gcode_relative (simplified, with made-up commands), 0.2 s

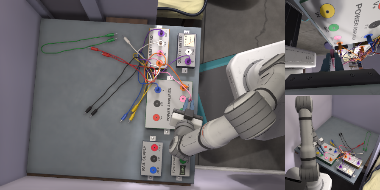R 360 4 109, -40 -64 -65, 85 -53 0, 11. Base. Camera 551 51 1427, -2 -9 -100, -96 27 -1

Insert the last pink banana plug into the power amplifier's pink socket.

G91 G1 X3.2 Y-2.7 Z-13.8 A-0.1 B1.5 C0.0 S0.4
